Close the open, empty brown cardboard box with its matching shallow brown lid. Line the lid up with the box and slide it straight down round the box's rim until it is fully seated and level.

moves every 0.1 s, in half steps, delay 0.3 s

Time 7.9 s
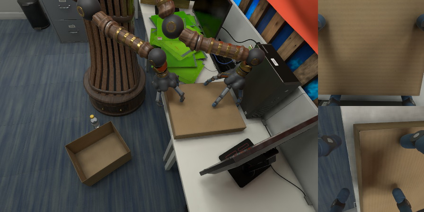C557 R537693394533594498577472442140t500420679i579500679m500579679r421500679e430611456 L615692400481598494420488559196t500610679i610500679m499389678r389499678e530616441

R508494503 L484498501
R505488504 L489492502m503506502r504502501
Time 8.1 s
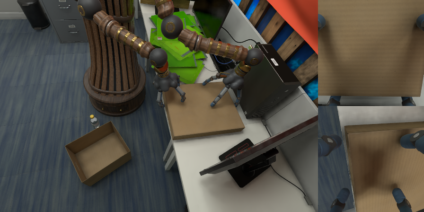C557 R538693394533594498577472442140t500420679i579500679m500579679r421500679e431610456 L613693400479598493421487560196t500610679i610500679m499388678r389499678e529617441

R503478502 L492482501
R502468501t500505500r501503500 L494472501m504508503r505504502
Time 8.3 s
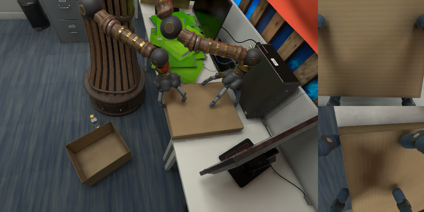C557 R540693394533594498577472442141t500419678i580500679m500579679r420499679e432608456 L611693400479597493421487560196t500610679i610500679m498387678r388499678e528617441

R502462501t500506501r501504500 L493466502m504509503r505505502
R503464502r501505500 L493468502r506505502
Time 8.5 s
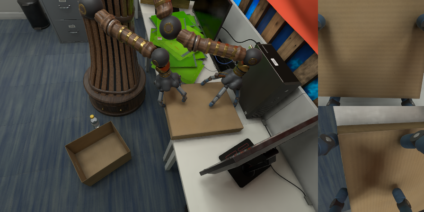C557 R540692394533595498577473442143t500417678i580500679m500579679r419497679e432608456 L611692400479597493421487560196t500610679i610500679m498386677r388497678e528618441

R503472502t500507501 L494474501m505510503r506505502
R503482502r502506500 L494486501m505510504
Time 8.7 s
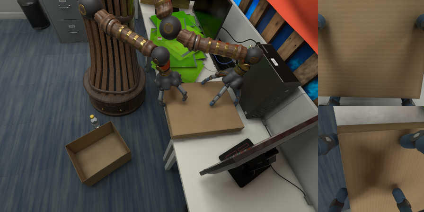C557 R540689394533595498577473442143t500417678i580500679m500579679r419497679e432609456 L611689400478597493421487560196t500610679i610500679m498386677r388498678e527618441

Rt500508500 Lm505511504r506506503
Lr507506503
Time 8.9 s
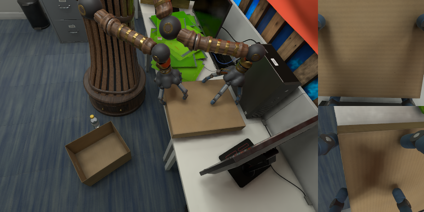C557 R540686394532595498577473442143t500417679i580500679m500579679r419497679e431609456 L611686400479597493421487560196t500610679i610500679m499387677r388498678e527617441

Rt500508500r502506501 Lm505511504
R502492501t500508500 L489496502m505512504
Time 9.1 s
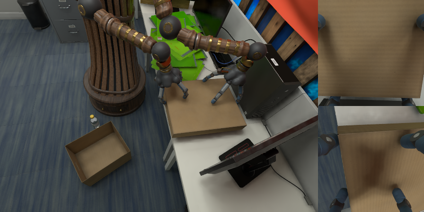C557 R540684394532595498577473442142t500418679i580500679m500579679r419498679e431609456 L611684400479597493421487560196t500610679i610500679m499388677r389499678e527617440

R491486496498500496500t500508500 L477490498499500502500
R474480491498498496500t500508500r503505500 L461482496499498502500m506512504r507505502
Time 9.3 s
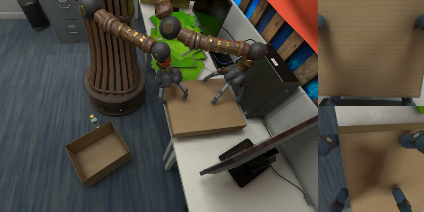C557 R540684394532595499577473442141t500418679i580500679m500579679r419499679e431609456 L611684400479597493421487560196t500610679i610500679m499388678r389499679e527617440

R452476484 L439480492498498503500m506513504r508506502
R435476477500496497500t500509500r503505500 L420480488498496503500m506513505
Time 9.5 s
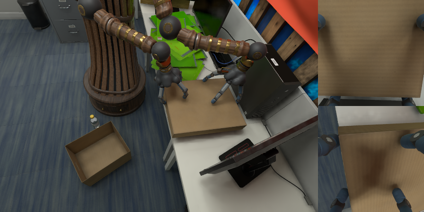C557 R539684394532595498577473443141t500419679i580500679m500579679r419500679e431609456 L610684399479597493421487559196t500610679i610500679m499388678r389500679e527617440

R421482472497494498500 L404484486499494502500m506513505
R413484470497494498500 L395486484498494503500m506513505e424528508
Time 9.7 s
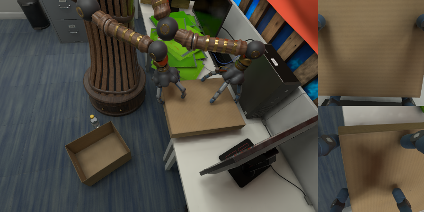C557 R535682392533595498578472444141t500419679i580500679m500579679r420500679e428612456 L606682399479597492420488559196t500610679i610500679m499388678r389500679e524619440

R408488469500494497500 L391490486499494504500m506514504
R408490469500494497500t500509500 L391494486499494504500r508505503
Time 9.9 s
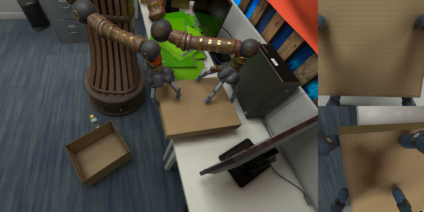C557 R526680389533595498579472445141t500419679i580500679m500579679r420500679e423616456 L598680397480597491419489557196t500610679i610500679m500389678r390500678e517622441

R413494473498494499500 L395498487499494504500e432524522
R418496476498494499500t500510500r503505499 L400498488499496504500m505514504e430514510
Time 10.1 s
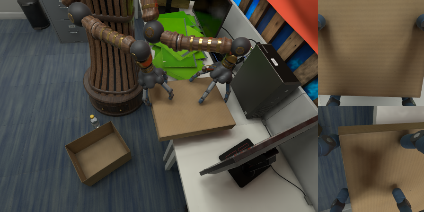C557 R516679386533594498580471447141t500419679i580500679m500579679r420500679e416621457 L587678395480597489417490555196t500610679i610500679m500389679r390500678e508626443

R418498476500494497500 L397500488499496504500e427512511
R413500476500494497500 L394502489499494504500e431514523
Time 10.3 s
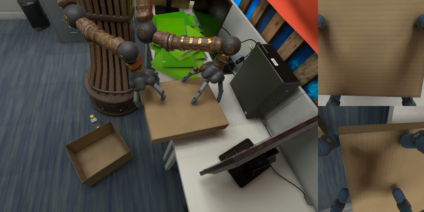C557 R505678382533594499581471450141t500419679i580500679m500579679r420500679e410624457 L576678394481598488415490552196t500610679i610500679m500390679r390501679e499630446

R412500475500494497500t500510500 L391504489499494504500
R411502476500492497500r503504500 L391504489499496504500m505514504e457526555
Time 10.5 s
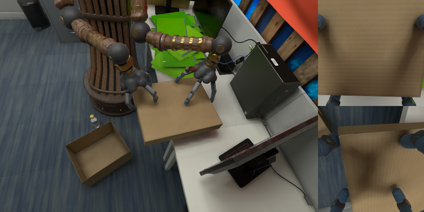C557 R495678379533594499583471452140t500419679i580500679m500579679r420500679e405627457 L566678392482597487414490550196t500610679i610500679m500390679r390501679e491632448

R411506476498492499500t500510500 L390506491499496504500e482534579
R409508478498494499500r503504501 L389508492498494506500e506538596
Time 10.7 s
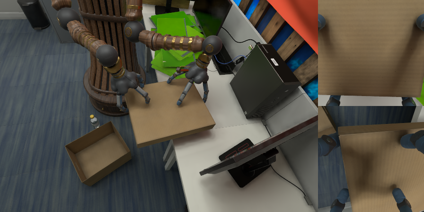C557 R485678376533594500584470454140t500420679i580500679m500579679r420501678e400629458 L556678391482597486413491548196t500610679i610500679m500390679r390500679e483634452

R409508478500494497500 L386510493498494506500r507504503e515532594
R408512479500492497500r503503501 L386512493498494506500e513522580
